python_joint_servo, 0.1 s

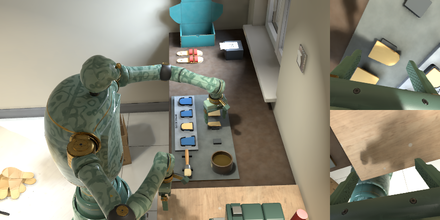R joints 91 56 -91 129 113 -105 106, 394 -221 868, -1 -1 -100, 0 -100 1, 110. L joints 79 38 -67 75 109 -115 5, 595 283 850, 1 0 -100, -91 -42 -1, 88. Torso joints 259. Base. Camera 565 -1159 2171, -12 75 -66, 99 10 -7
right.servo_j([1.592, 0.982, -1.596, 2.248, 1.967, -1.824, 1.847])
right.gripper.move(0.110)
left.servo_j([1.378, 0.666, -1.165, 1.305, 1.897, -2.003, 0.090])
left.gripper.move(0.088)
torso.move(0.259)
base.move(0.000, 0.000, 0.000)

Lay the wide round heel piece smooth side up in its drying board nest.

left.servo_j([1.363, 0.672, -1.143, 1.330, 1.900, -2.026, -0.122])
